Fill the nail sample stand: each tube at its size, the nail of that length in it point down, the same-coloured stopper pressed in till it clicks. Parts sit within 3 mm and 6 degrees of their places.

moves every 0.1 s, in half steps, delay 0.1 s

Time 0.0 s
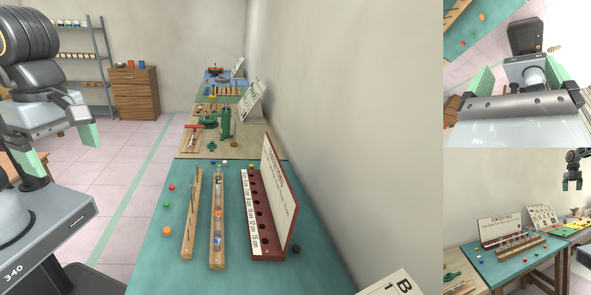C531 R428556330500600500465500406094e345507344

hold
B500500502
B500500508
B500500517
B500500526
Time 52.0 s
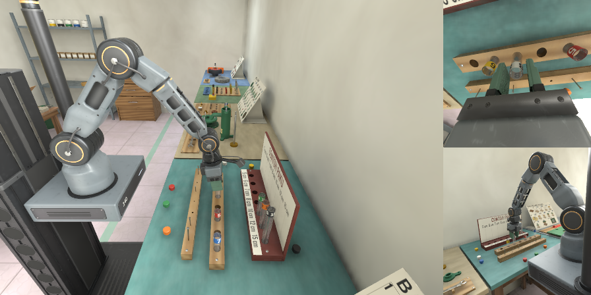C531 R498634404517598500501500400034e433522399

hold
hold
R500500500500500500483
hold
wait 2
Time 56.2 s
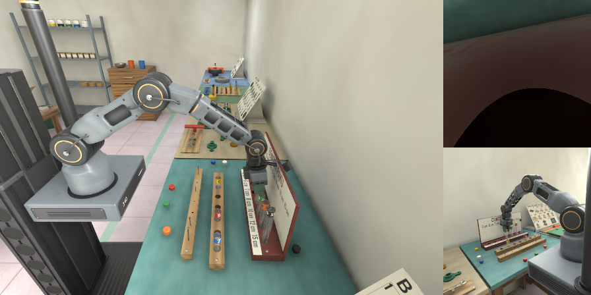C531 R536632397517599501501501400021e453543395

R500510500
hold
hold
hold
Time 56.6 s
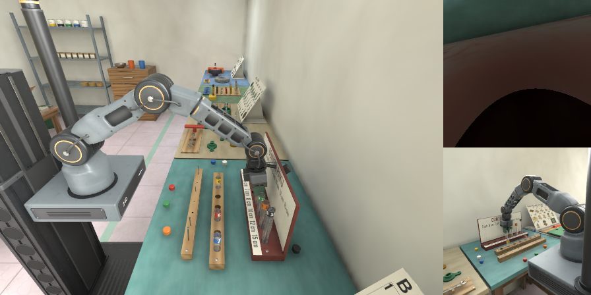C531 R536634397517599501501501400021e453544395

R498500499500500500510
hold
R500500500
hold
hold
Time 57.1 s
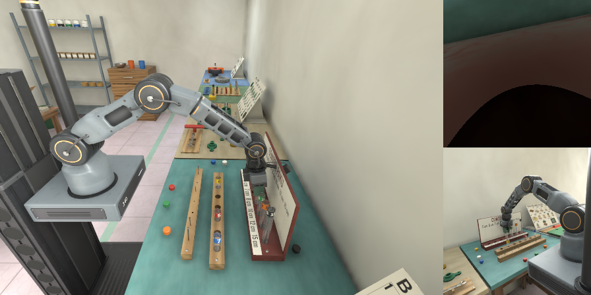C531 R536634397517598501501501400027e453544395

hold
R500494500
R500480500
R496466498500500500491
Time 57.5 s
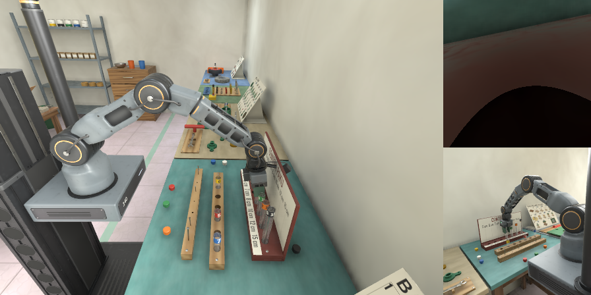C531 R536633397517599501501501400031e453544395

R491456496
R476456490
R448464478
R425476467
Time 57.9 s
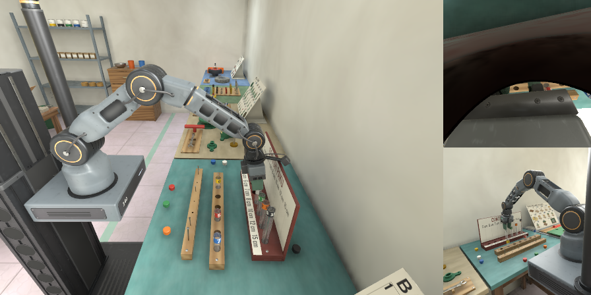C531 R532624396517598501501501400028e449538395

R416488456
R418502448
R421514441
R422518437
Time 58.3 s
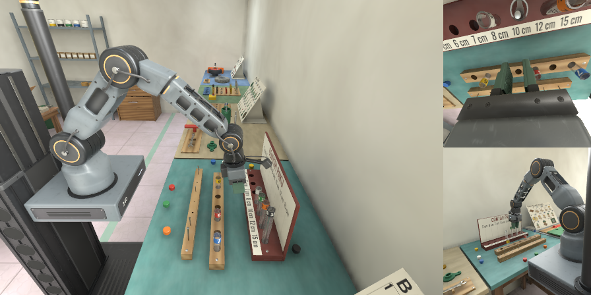C531 R514623386518598501501501400022e438526391

R424516438
R423512440
R421508439
R422506437
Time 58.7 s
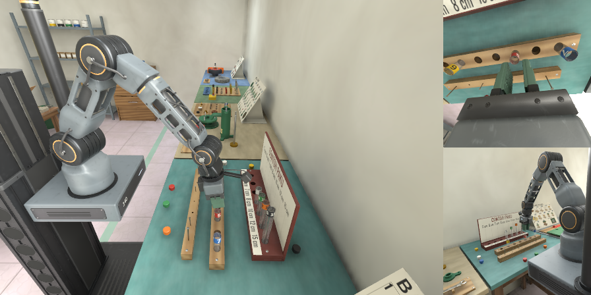C531 R497626372517598501501501400022e429520386

R423506435
R428510440
R437516448
R453522461
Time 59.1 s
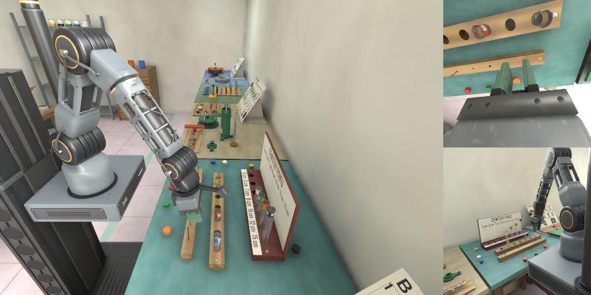C531 R481628359517598501501501400022e421516381

R476530479
R492532492
R499520497
R500508500
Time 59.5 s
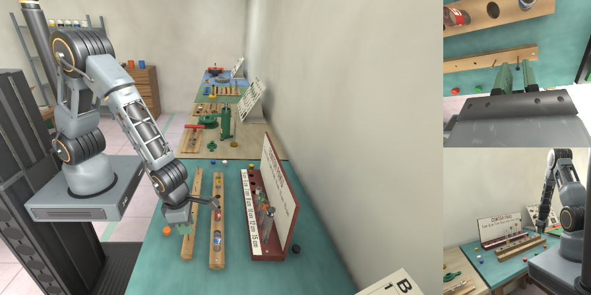C531 R476634355517599501501501400022e421517377

R500502500
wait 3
R500500500500500500484
hold
hold
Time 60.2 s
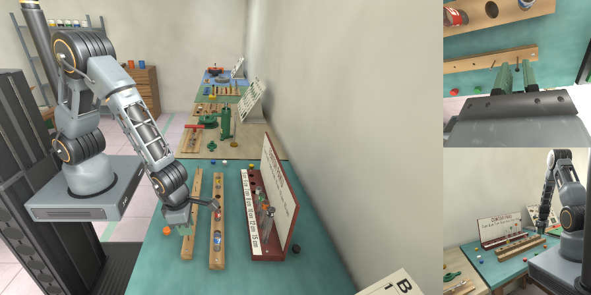C531 R476634355517599501501501400022e422518377

hold
hold
hold
R500492500
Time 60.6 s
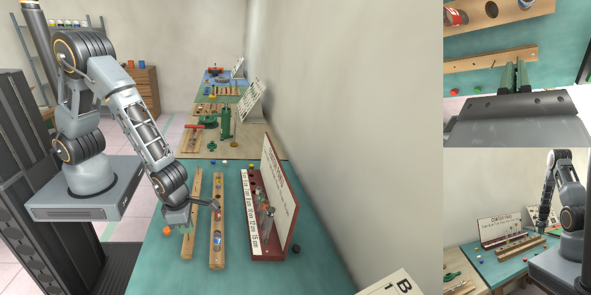C531 R476634355517599501501501400007e422518377

R500476500500500500497
R504462502
R508454506
R522454514
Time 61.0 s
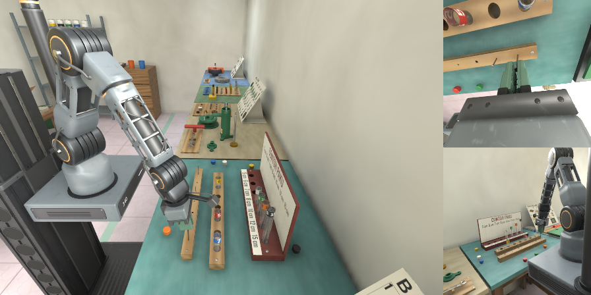C531 R476630355517599501501501400007e419516378

R548460531
R572466545
R584470554
R586472558
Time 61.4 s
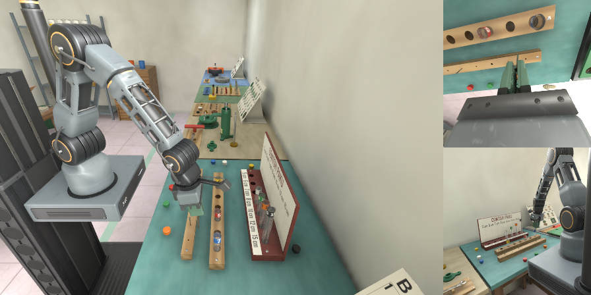C531 R486621361517599501501500400007e419515383

R586476560
R587476562
R585476561
R584476563
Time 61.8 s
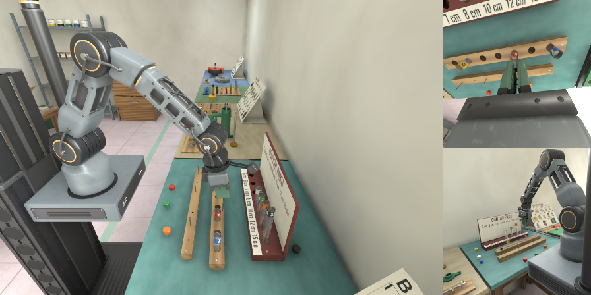C531 R505615374517599500501500400007e427519387

R584476563
R582476564
R580480562
R572486556
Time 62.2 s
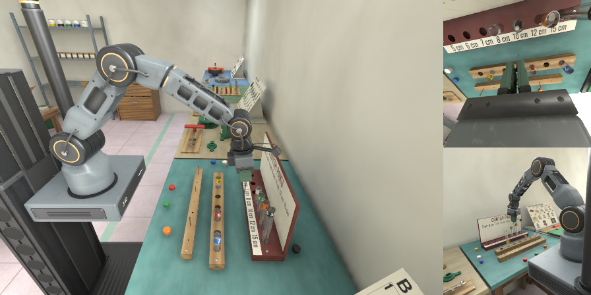C531 R521610386517599501501500400007e438526392

R554500542
R533508525
R515508511
R504504502
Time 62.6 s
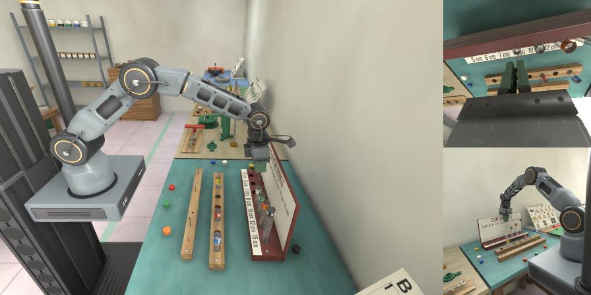C531 R535609397517599501501500400007e446534395

hold
hold
hold
R500516500498498499500
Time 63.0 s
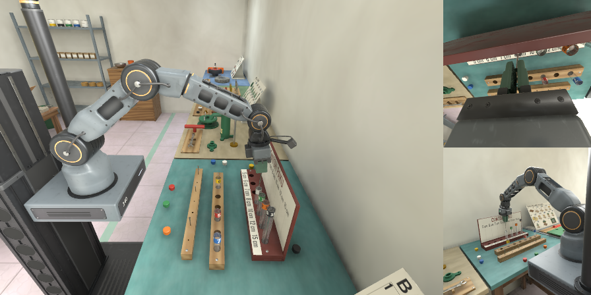C531 R535610398517599501501501400007e446535395

R498536499
R497562501497500497500
R497576501493502495500
R497570503493500495500
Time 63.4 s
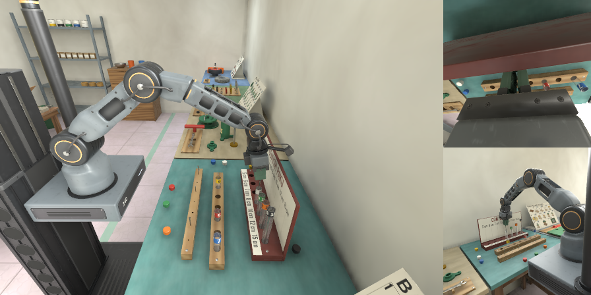C531 R535619398519598499501499400007e448536396

R499550502
R500524500
R500506500
hold
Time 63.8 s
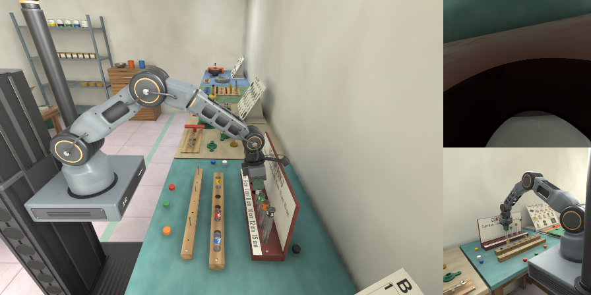C531 R535628398520598497501496400007e450539397

hold
R500500500500500500507
hold
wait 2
R498498499500500500521
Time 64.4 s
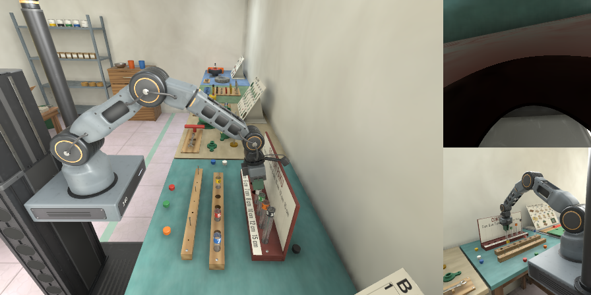C531 R535628398520598497501496400014e450539397

R493486495
R483472489
R461464469
R442468446502500501500
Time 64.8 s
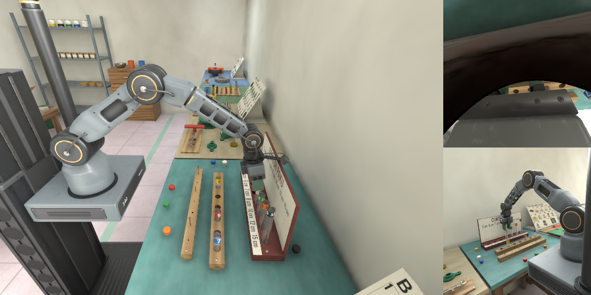C531 R533625397520598497501496400035e448537396

R438484426
R440500416501500503500
R442512411503500503500
R443516409
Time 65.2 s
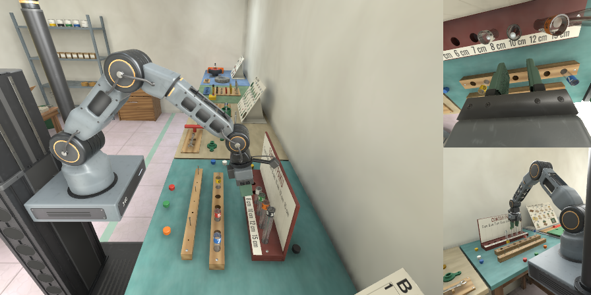C531 R521622382520598498501497400035e439527390

R443516409501500503500
R444512412501500503500
R445514414501502503500
R448518418501502503500
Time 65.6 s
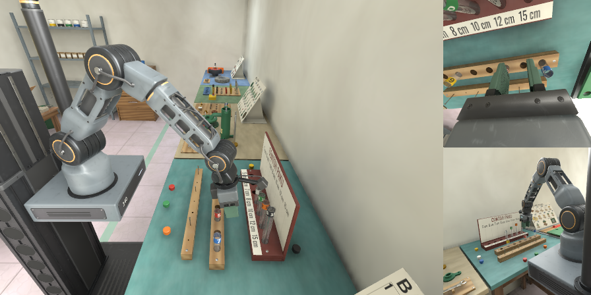C531 R508625362519598500501499400035e434524381

R459526437
R473532461
R490540483
R498544495
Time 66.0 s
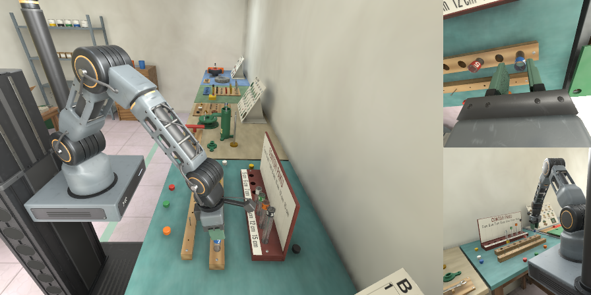C531 R499630349518598500501500400035e432525374

R501532498
R500514500
hold
hold
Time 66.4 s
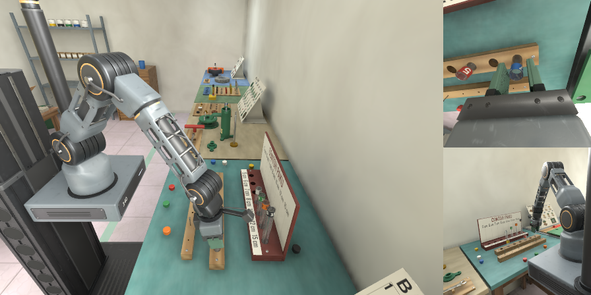C531 R499637348518598500500500400035e435528372

hold
R500500500500500500483
hold
hold
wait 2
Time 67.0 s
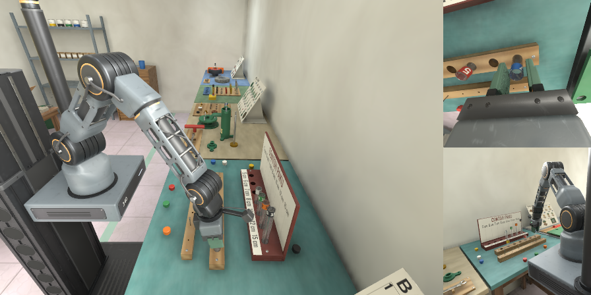C531 R499637348518598500500500400032e435528372

hold
hold
hold
R500490500500500500496
R500474500
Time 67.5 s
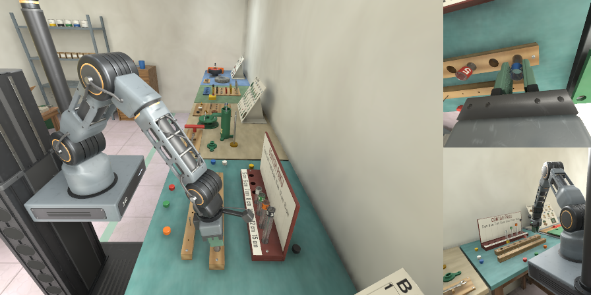C531 R499637348518598500500500400022e435528372

R501460503
R503454508
R515460526
R530472554
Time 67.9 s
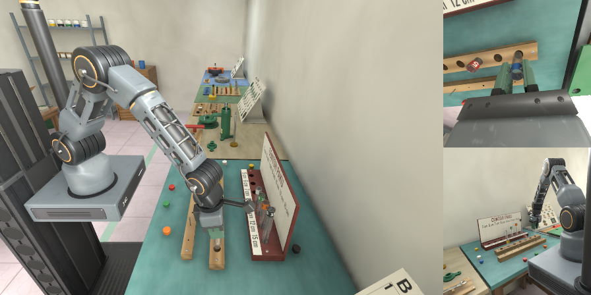C531 R499628349518598500500500400021e432525374

R541484578
R547492591
R550496594
R551498595
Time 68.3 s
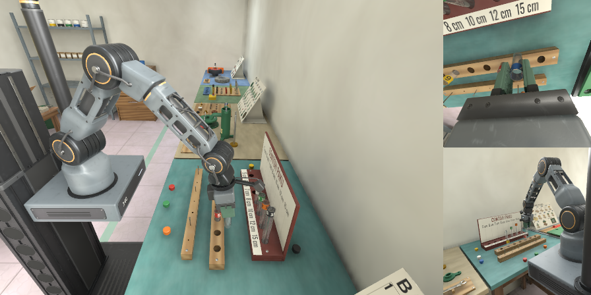C531 R507625364517598500500499400021e434524381

R549500596
R546500597
R549498596
R552498593502498501500
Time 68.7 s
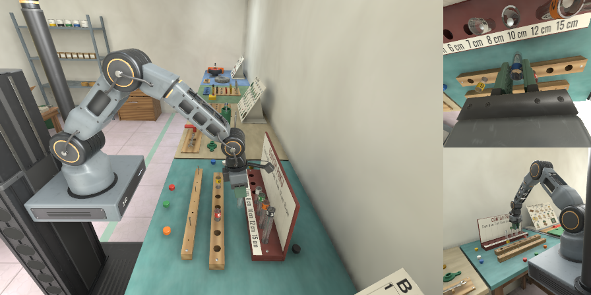C531 R519625387517598500500499400021e440528390

R558504589
R562510584
R553516570501500498500
R539524547
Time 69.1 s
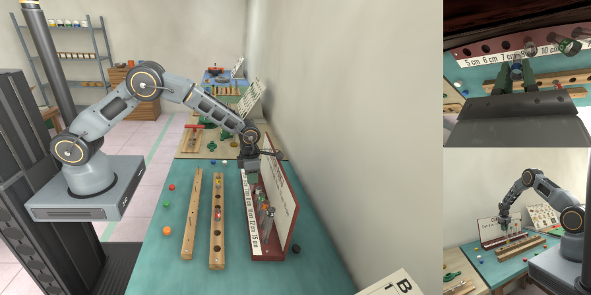C531 R532626407517599500501500400021e448536399

R522522524
R510514508
hold
R498500499
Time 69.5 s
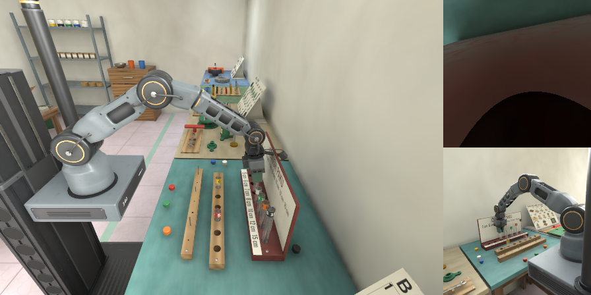C531 R536630411517599500501500400021e452543402

hold
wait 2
R500502500
R500506500
R500508500
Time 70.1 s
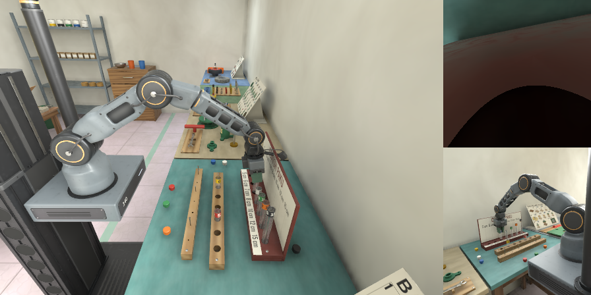C531 R536630411517598500501500400021e452543402

R498510499
R498512499
R500512500
R500512500
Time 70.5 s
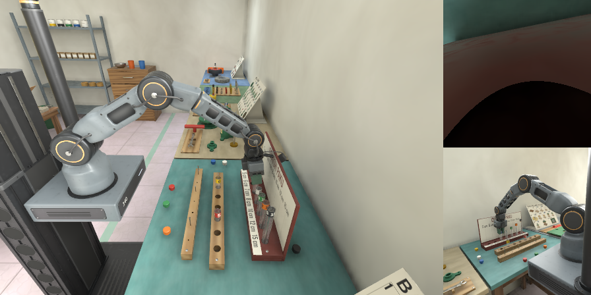C531 R535632411517598500501500400022e453543402

R500510500
R500510500
R500510500
R500512500
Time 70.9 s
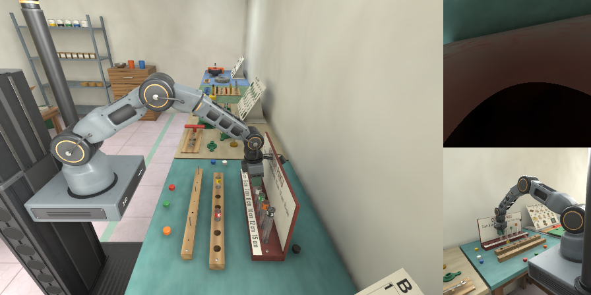C531 R535635411517598500501500400021e453545402

R500510500
hold
hold
R500500500500500500510
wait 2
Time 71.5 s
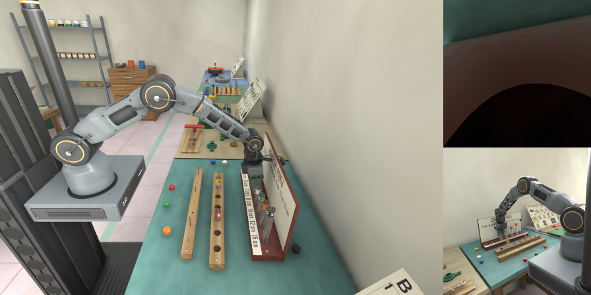C531 R536637411517598500501500400021e454545402

hold
hold
hold
R500498500
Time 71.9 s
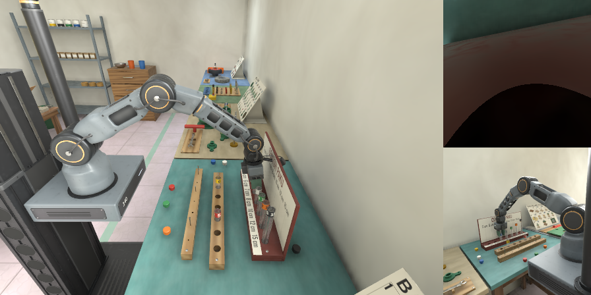C531 R536637411517598500501500400031e454545402

R500486500
R500472500500500500490
R493464501
R484462506
